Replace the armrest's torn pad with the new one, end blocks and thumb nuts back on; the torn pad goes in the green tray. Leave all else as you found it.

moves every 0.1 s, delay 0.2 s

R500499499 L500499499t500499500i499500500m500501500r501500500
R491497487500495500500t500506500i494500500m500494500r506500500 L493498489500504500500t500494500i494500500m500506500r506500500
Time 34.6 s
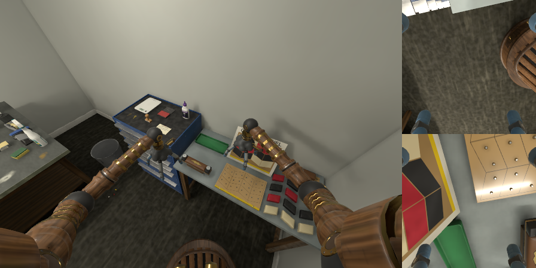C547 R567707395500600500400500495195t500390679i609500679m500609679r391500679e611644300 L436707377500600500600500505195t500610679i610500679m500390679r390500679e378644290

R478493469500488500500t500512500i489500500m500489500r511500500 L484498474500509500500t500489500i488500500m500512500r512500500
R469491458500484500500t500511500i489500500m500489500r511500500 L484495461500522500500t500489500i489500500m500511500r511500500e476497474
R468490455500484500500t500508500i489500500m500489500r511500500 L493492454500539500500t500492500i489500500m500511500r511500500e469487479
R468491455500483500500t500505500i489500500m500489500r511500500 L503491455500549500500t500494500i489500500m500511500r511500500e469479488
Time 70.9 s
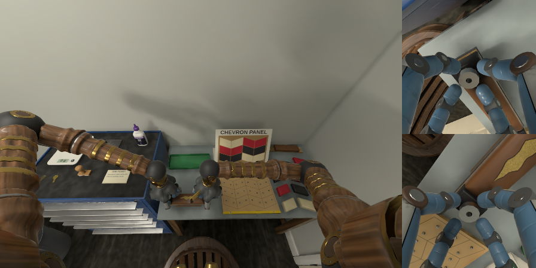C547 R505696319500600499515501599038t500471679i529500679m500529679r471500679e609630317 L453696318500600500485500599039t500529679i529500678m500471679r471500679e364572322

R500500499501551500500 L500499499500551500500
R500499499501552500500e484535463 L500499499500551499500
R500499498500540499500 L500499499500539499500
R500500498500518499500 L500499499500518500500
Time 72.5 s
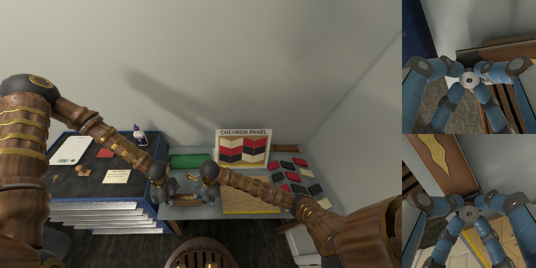C547 R506696319500600500594500533027t500476680i524500680m500523680r477500680e602655293 L453696319500600500581500559026t500523679i523500678m500477678r477500678e382551334

R500500499500498500500i480500489m500482490r519500489 L500500499500498500500t500493496i491500495m500509495r509500495
R500500499500478500500 L500500499500478500500t500488495i484500493m500515492r516500492
R501500500500457500500r519499490e515470536 L501500499500457500500t500489495i485500493m500515492
R500500500500448500500i480498489 L500499499500448500500t500491496i488500494m499513493r512501494
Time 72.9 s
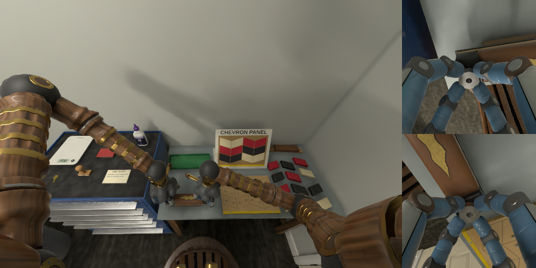C547 R505696319500600500593500537024t500479679i523501679m499522678r479500678e601655292 L453696319500600499578500563023t500522678i522500677m500478678r479499678e382551334

R500500500500446500500e513460542 L500499499500447500500t500490495i486500493m499515492r513502493
R501500499500446500500 L500499499500447501500t500489494i484499492m499517491r515502492
R501500499499446501500e507458537 L500499499500447501500t500488494i483499491m499518490r516501491
R501500500499446501500 L500500498500447500500i484499491
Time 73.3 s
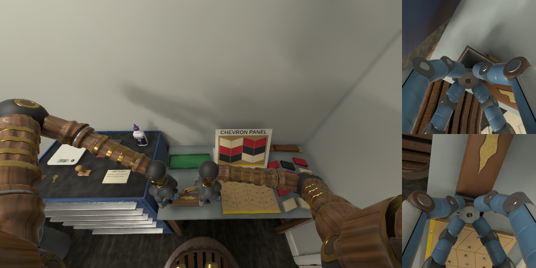C547 R505696319501600501539499592024t500479679i522501679m499522678r479500679e607640309 L453696319501600499510501599022t500521678i521500678m501479678r479499678e369565327

R500500499500447500500 L500499498500447500500
R500500499500447500500e496458531 L501499498500447500500
R500500499499446500500i481498490m502482491 L501500498500447501500
R500500499499447500500 L501499498500447501500
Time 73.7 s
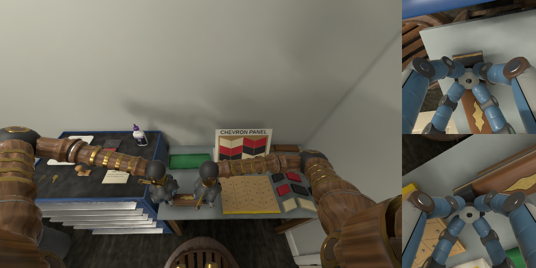C547 R505696319500600501459500591024t500479679i522501679m499522678r478500679e609622324 L453696318501600499434501575022t500521678i521500677m500479678r479499678e358581316

R500500499499447500500e491460525 L501499498500447500500
R500500499500447501500 L501500498500447500500
R500500499500447501500e486460521 L501499498500447501500
R500500499499447500500 L501499498500447501500
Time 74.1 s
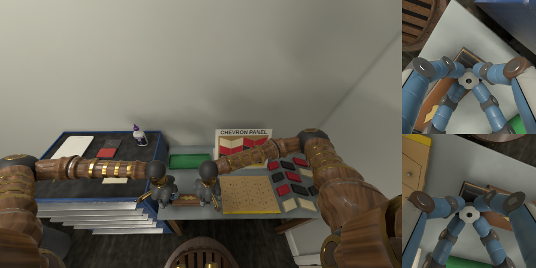C547 R505696319500600500405500532024t500478679i522501679m499522678r479500679e605604336 L453696318501600499400501503022t500521678i521500677m500479678r479499678e353600303

R500500499499446500500 L501499499500447500500
R500500498500446500500e480463516 L501499499500447500500
R501500498500447500500 L501499498500447501500
R501500498500447500500 L501499499500447501500
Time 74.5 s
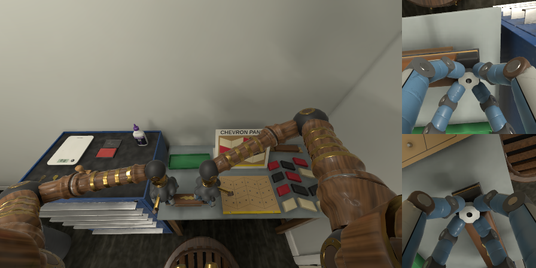C547 R505696319500600500418500443024t500478679i522500679m500522678r479500678e596583347 L453696318501600499438500422022t500521678i521500677m500479678r479499678e354623285

R501500498499447500500 L501499499501447501500
R501500499499447500500e473464510 L501499499501446501500e521538469
R501499499500447500500 L501499499500446501500t500488493i484498491m498517490r516502491
R501500499500447500500 L501499499500447501500
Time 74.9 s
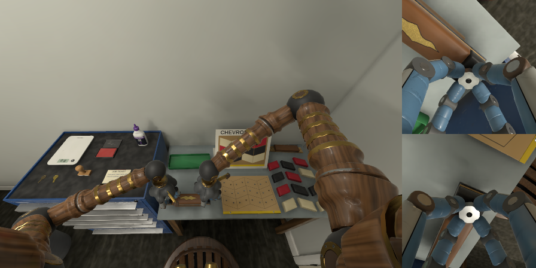C547 R505696319500600500476500403024t500478679i522500679m500522678r479500678e588572351 L453696318501600499505499400022t500521678i521500677m501479678r479499678e359637274

R501500499500447500500e469469504 L501499499500447501500
R501500499500447500500 L501499499500447501500
R501500499500450500500 L501499499501451501500e534526474
R501500499500470500500 L501499499501470501500
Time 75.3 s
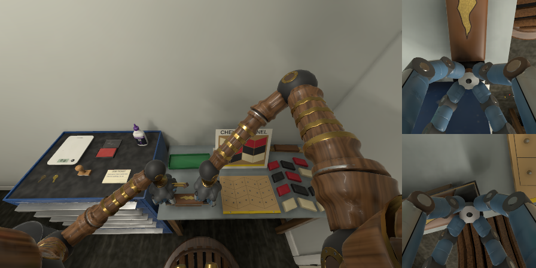C547 R505695319500600500555500416024t500478679i523500679m500522678r479500678e575556354 L453695318501600499577498436022t500521678i521499677m500479678r479500678e372653259

R501500499500490500500
L501499499500499501500
hold
hold
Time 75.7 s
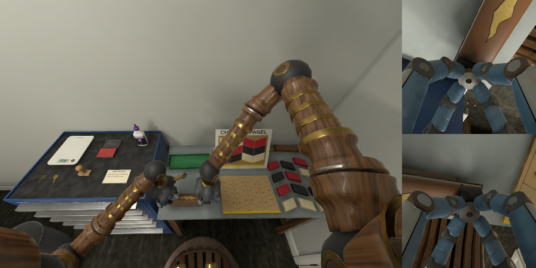C547 R505696319500600500582500443024t500478679i523500679m500522678r479500678e566549354 L453696319501600500595499469022t500521678i521499677m500479678r479500678e382661252

R501500499500502500500t500511495i485498493m501487493r514498493e505504500 L500499499500503500500t500491495i488499494m499513494r512500494e493495506
R501499499500504500500t500504499i495499498m500495498r505499498e510508500 L500499499500504500500t500497498i496500498m500504498r504500498e489492510
R501499500500505500500t500499500i500501500m500501500r499500500e509507500 L500499499500504500500t500501500i501500500m500499500r499500500e491494508
R501500500500505500500i501501500m500501500r499500500 L501498499500505500500t500501500i501500500m500499500r499500500
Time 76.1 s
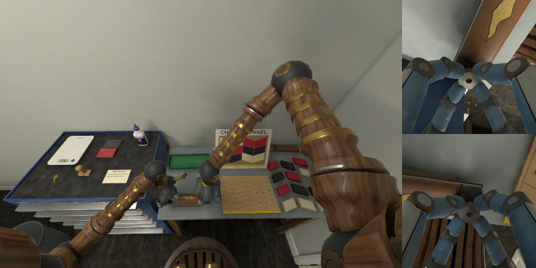C547 R505695319500600500580500440025t500478679i523499679m500522679r479500679e569551354 L453696319500600499594499466023t500521678i521499678m499479678r479500678e379659254

R501500499500505500500t500498499i502501499m500502499r499500499 L501499499500505500500t500501500i502500500m500498500r499500500
R501499499500508500500t500498499i503500499m500502499r499500499 L500499499500508500500t500502499i502500499m500498499r498500499
R501499499500524500500t500494500i505500500m500505500r495499500 L500499499500526500500t500505500i505500500m501496500r495500500
R501499499500541500500t500495500r494500500 L501499499501544500500t500505500i505501500m501495500
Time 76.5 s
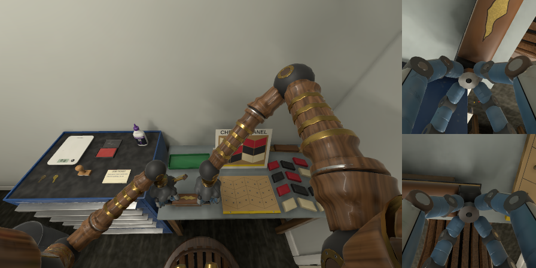C547 R505695319500600500575500434029t500476679i524500679m500524678r476500679e570552354 L453695318500600499591499460027t500523678i524499678m499476678r477500678e378658255

R501500499500549500500t500497500r496500500 L501499499500552500500i504501501r496500501
R501500499500550500500r498500500e526529496 L501499499500554499500
R500500499501550500500 L501499499500554499500i501500501m500499501
R500500498501550500500 L500499499500554499500
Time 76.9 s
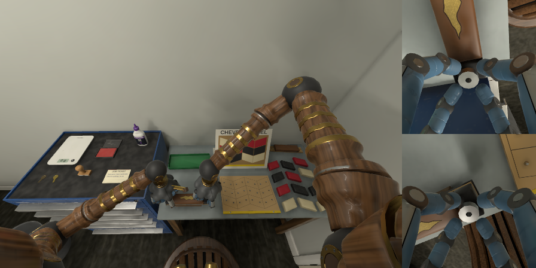C547 R506695319500600499523499403038t500471679i529500679m500529679r471500679e580561353 L453695318499600500547500412037t500528678i529500678m500472678r472500678e367648266

R501500498500550500500 L500499499499554499500r499500500e480455535
R501500499500550500500 L501499499499553499500
R501500500501551500500e520533488 L501500499500553499500t500501501
R501500499501551500500 L500500499500553499500
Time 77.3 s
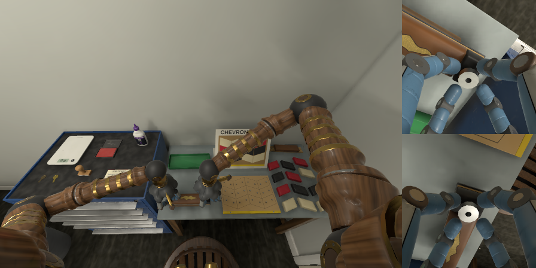C547 R506695319500600499448499415038t500471679i529500679m500529679r471500679e592575350 L453695318500600500466500406038t500529678i529500679m500471679r471500679e356630281

R500499498500550500500 L500499499500553499500
R500500499500550500500e515534484 L500498499500553500500
R500500499501550500500 L501499499500553500500
R500500499501550500500 L501499500500553499500
